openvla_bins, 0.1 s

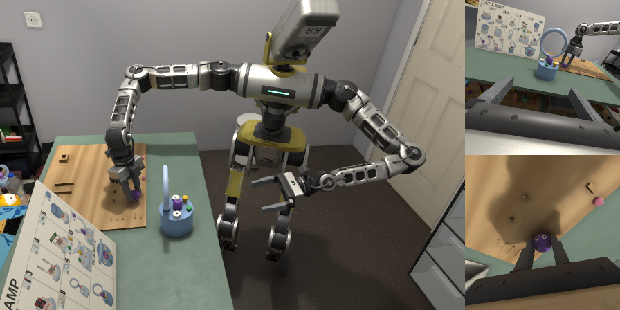R -331 129 1119, 10 87 48, 45 -47 76, 33. L 85 126 1024, -97 21 -9, -20 -56 81, 110. Base. Camera 798, 9 -82 -56

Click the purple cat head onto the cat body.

136 121 127 131 149 144 52 128 128 128 128 128 128 255 128 128 128
